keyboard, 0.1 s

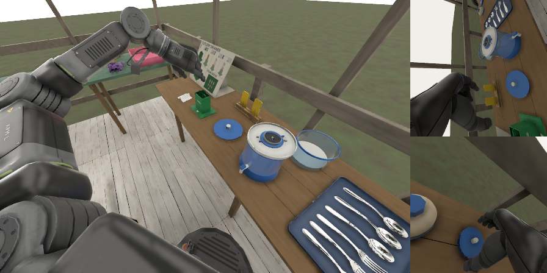R 857 527 -256, 0 100 0, 96 0 28, 89, tips 15 -5 124, 21 99 126, 4 99 125, -12 100 122, -28 99 105. L -50 239 516, 27 80 54, -90 0 44, 45, tips 15 -6 125, 15 -87 126, 6 -44 74, -10 -41 65, -22 -39 60. Base. Head 24 45. Camera 572, -2 75 66, 100 3 0

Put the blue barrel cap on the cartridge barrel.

R> d1 f8 s1 x1
